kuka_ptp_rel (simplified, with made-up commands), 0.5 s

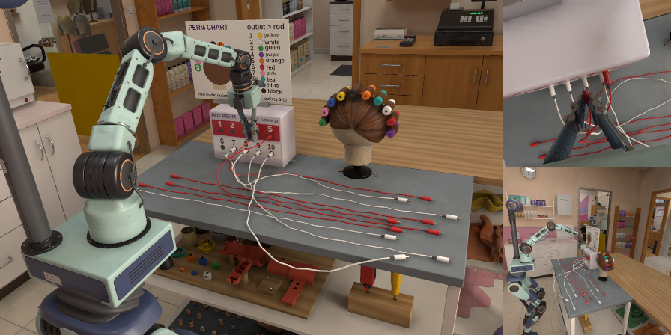R joints -17 48 -35 71 30 60 -20, 681 -23 141, 17 0 -99, 0 -100 0, 12. Torso joints 318. Base. Camera -585 -711 702, 79 43 -43, 45 -89 -8

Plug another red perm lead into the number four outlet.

PTP_REL {A1 2.03, A2 3.52, A3 0.62, A4 -6.94, A5 0.21, A6 2.94, A7 1.47}
GRIP(0.0)
